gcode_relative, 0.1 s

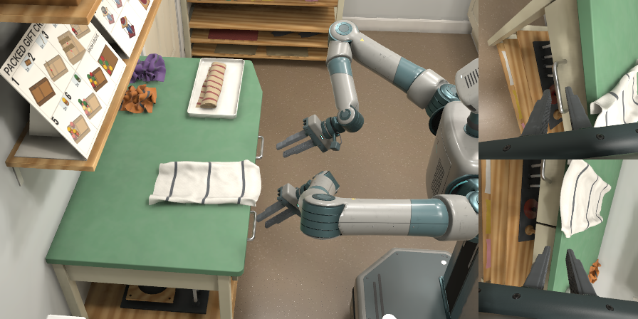R 594 -183 857, 82 0 -57, 57 0 82, 31. L 643 48 747, 71 1 -71, 71 -1 71, 29. Base. Camera 587 1282 2195, 8 -72 -69, -100 -9 -2

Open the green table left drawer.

T2 G91 G1 X1.5 Y0.8 Z-1.6
